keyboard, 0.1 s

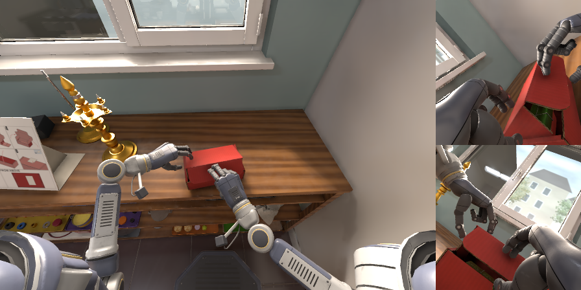R -12 522 284, -42 56 72, -28 -83 48, 42, tips 15 18 124, 23 75 126, 6 75 125, -10 40 66, -22 39 59. L -129 514 347, 43 84 33, -68 54 -50, 42, tips 15 -18 124, 24 -75 126, 6 -76 126, -10 -41 66, -21 -39 60. Base. Head 0 50. Camera 633, 0 77 64, 100 0 0

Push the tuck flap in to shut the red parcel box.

R> a1 f8 x1 L> d1 f1 s1
